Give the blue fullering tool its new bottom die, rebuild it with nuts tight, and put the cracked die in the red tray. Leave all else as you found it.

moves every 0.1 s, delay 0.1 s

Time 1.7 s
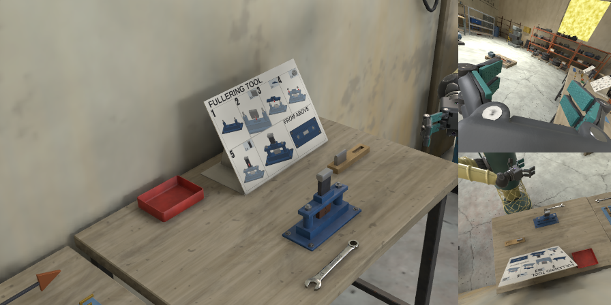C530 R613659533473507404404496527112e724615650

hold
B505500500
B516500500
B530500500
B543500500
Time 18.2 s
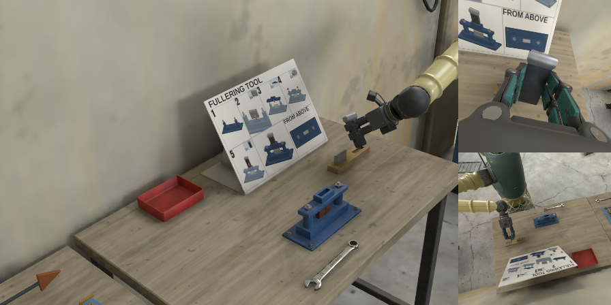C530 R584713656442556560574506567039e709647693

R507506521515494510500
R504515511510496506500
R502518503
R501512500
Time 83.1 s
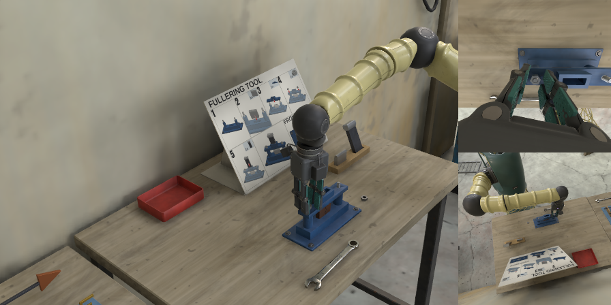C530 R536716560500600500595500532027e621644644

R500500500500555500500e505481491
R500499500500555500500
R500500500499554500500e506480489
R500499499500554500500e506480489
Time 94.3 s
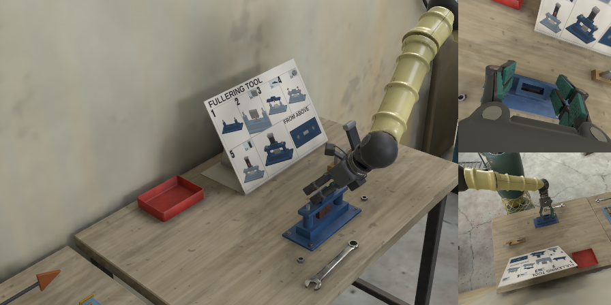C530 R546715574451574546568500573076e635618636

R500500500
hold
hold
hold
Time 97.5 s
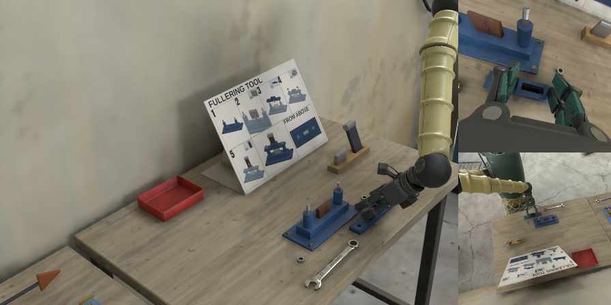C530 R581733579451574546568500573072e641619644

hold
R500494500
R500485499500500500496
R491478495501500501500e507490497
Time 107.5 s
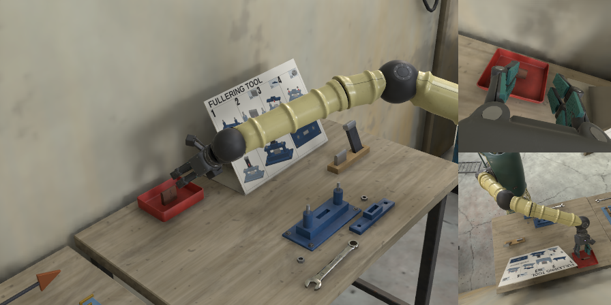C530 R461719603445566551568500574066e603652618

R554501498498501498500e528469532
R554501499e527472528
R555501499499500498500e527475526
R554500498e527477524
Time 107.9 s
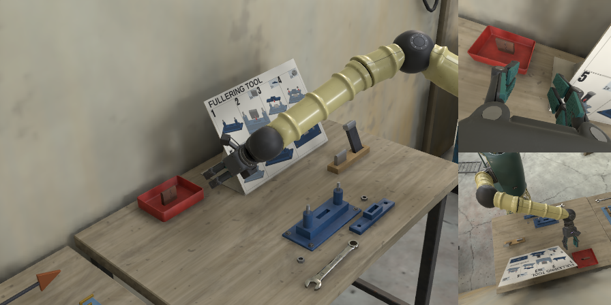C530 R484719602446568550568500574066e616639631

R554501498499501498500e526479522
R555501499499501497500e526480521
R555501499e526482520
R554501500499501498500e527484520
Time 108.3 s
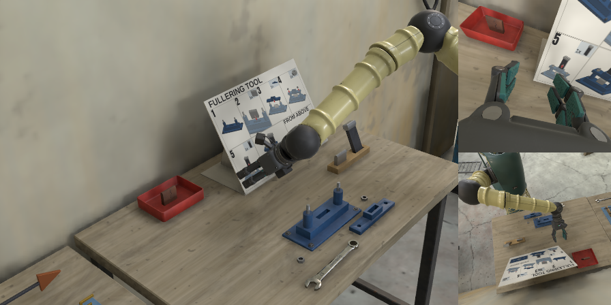C530 R505719601446569549568500574066e625632638

R553501503499501498505e528485520
R553502509e530487523
R551501517499501498500e533489526
R547501525499501498496e536493529
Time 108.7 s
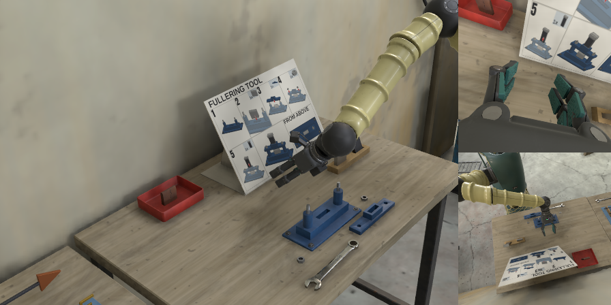C530 R531719603448570548568500573071e641624650

R544501531e540496532
R541501535499500499500e542499533
R540501537e544500533
R540500537499501498500e546502532
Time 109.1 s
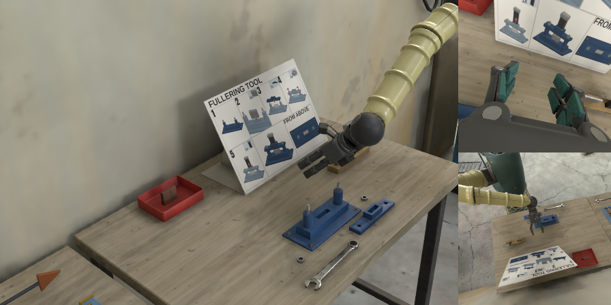C530 R549719616448571547568501574067e660623664

R540501536e547505530
R538501536e548507529
R537500535500500499500e548508527
R531500528e541507521
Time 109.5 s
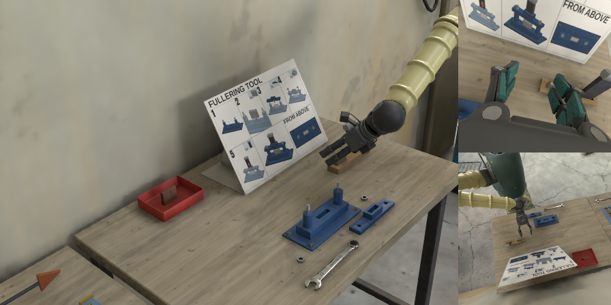C530 R567720631449572547568500573067e681626676

R523500520e531507514
R512501511500501499500
R504500505
hold
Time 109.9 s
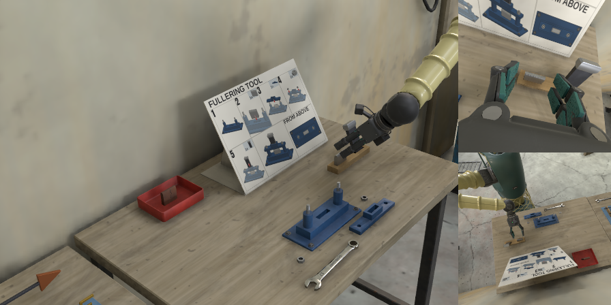C530 R575720639450573547568500573067e690628680

hold
R495506503
R490513507
R488517510
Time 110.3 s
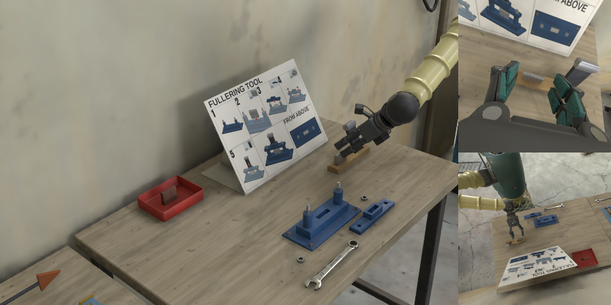C530 R574721640450573547568500573067e688629680

R488517510
R490515509e491511505
R492512507
R495507505
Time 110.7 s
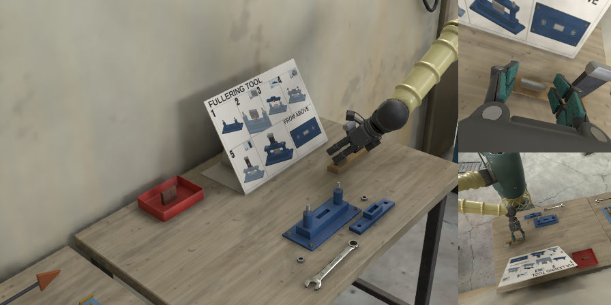C530 R569729645450573547569500573067e684633682

hold
hold
R500499500500500500467
R500500500
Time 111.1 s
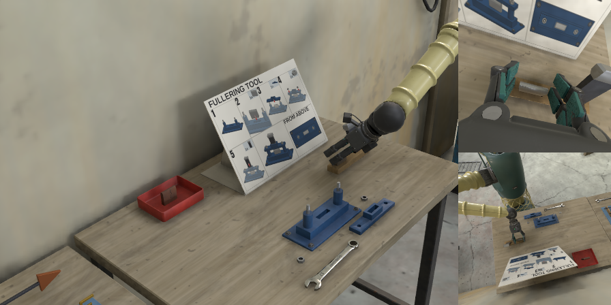C530 R568730645450573547568500573067e684633682

hold
hold
hold
hold
R500488499
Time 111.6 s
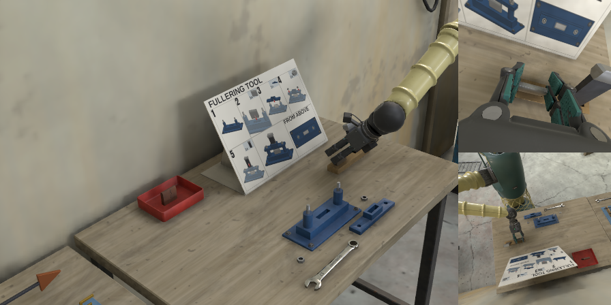C530 R568730645450573547568500573049e684634682

R500475499e511490497
R500460498e515485495
R499453495e515481492
R495452484e506477486
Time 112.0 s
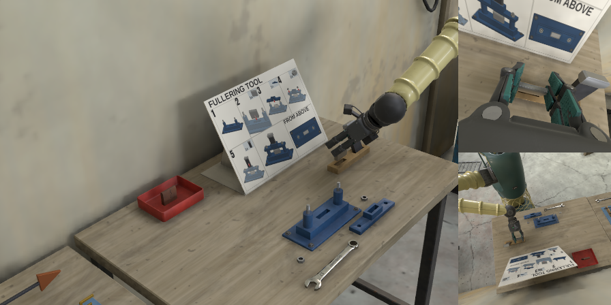C530 R568718645450573547568500573049e689627680

R492458472e494476481
R488471460e480476476
R486485453e469479472
R484494449e463482470
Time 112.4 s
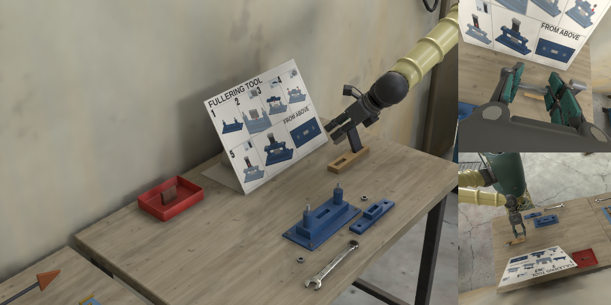C530 R565703634450573547568500573049e685620673

R485497448e462485469
R485498448e462487468
R485499448e463489467
R485500448e463490465
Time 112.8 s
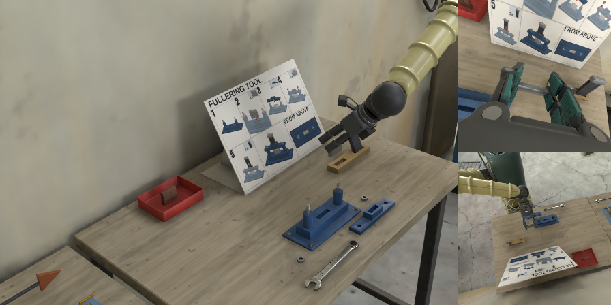C530 R558701613451573547569500573049e669613660

R485499448e465491464
R485498448e466493463
R485501449e467495463
R486510453e467500465
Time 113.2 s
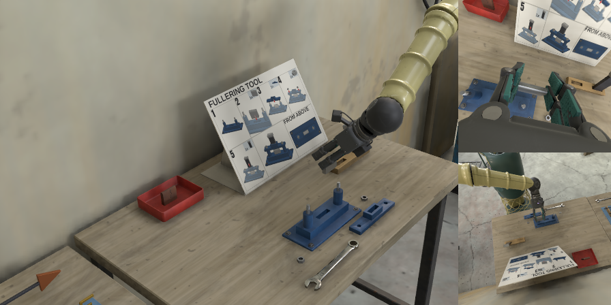C530 R550701587451573547569500573049e649608640

R488520460e468505469
R493533476e472512480
R498542492e477516492
R501538501e483515499
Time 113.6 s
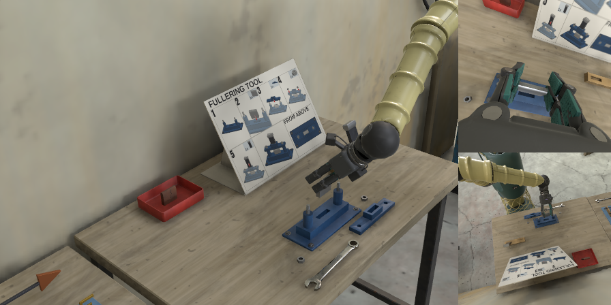C530 R546712573451573547569499573049e636613630

R501527501e488511500
R501513499
hold
hold
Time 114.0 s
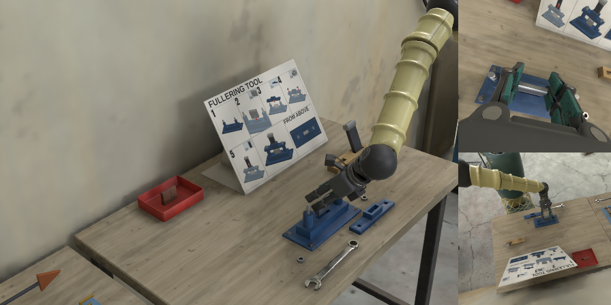C530 R546722573450573547568500573049e633616630

hold
R500499500
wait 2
R501501501
R501502501
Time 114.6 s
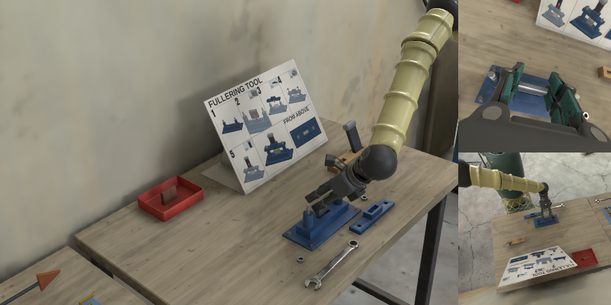C530 R546722574450573547568500573049e633616630

R501503501
R500503500
R500503499
R500503500
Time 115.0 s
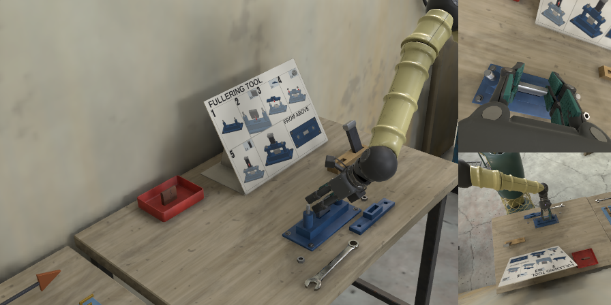C530 R546724574450573547568500573049e632616630

R500504500
R500504500
R500505500
R500505500
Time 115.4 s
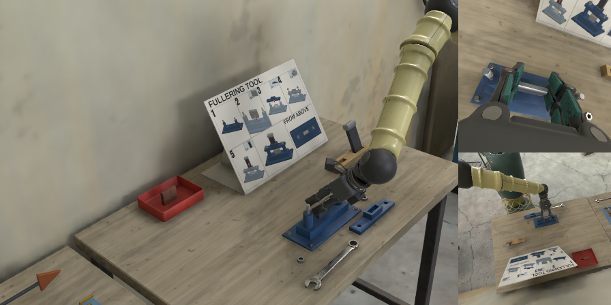C530 R546725574450573547569500573049e631617630

R500505500
R500505499e497505502
Re498504503
R500501500
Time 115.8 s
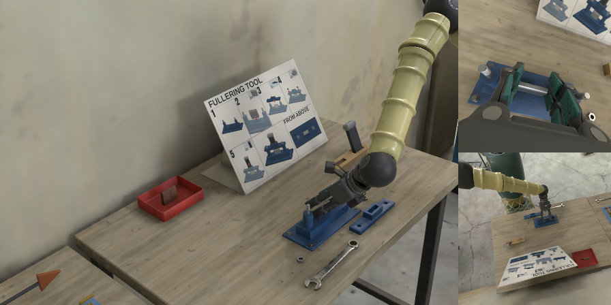C530 R546728574450573547568500573049e630619630

hold
hold
R500499500
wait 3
R500500499500500500517
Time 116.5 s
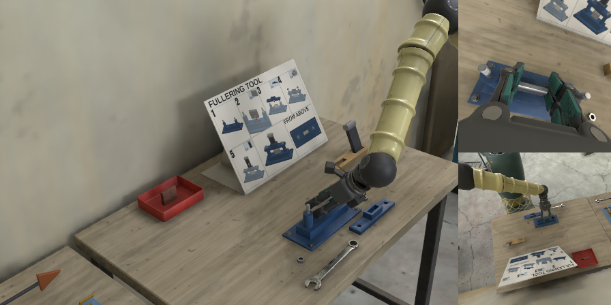C530 R546728574450573547568500573049e630618630

hold
hold
hold
R503497498
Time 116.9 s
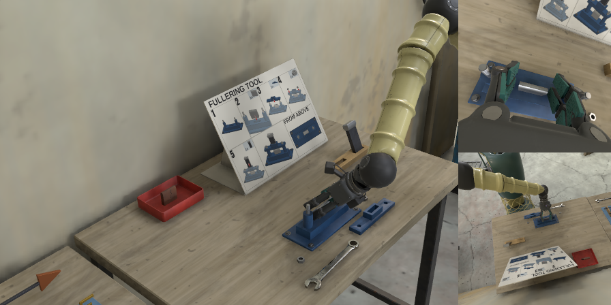C530 R546728574450573547568500573066e630618630

R508489493
R518483489500500500510e510488498
R532481489e516484501
R543487494e520484505
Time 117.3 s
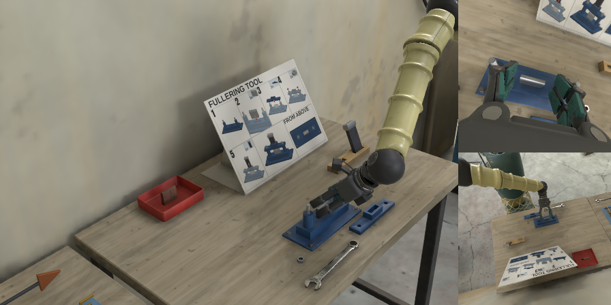C530 R554722570450573547568500573076e635614629

R550497502500500499500e522486510
R553505507e520490513
R553507509499500499500e519492513
R547507507e516493511
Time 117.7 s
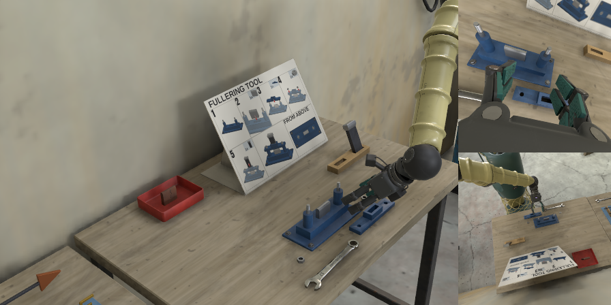C530 R576722571450573546568500574076e644609634

R537506506e512496507
R524505504e507498504
R511502502
hold
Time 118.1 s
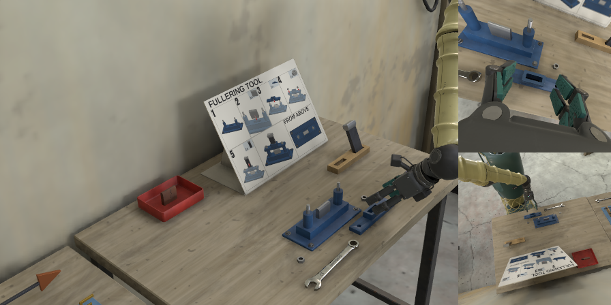C530 R587724573450574545568501574076e647607636

hold
R495507503
R491513507
R488517509
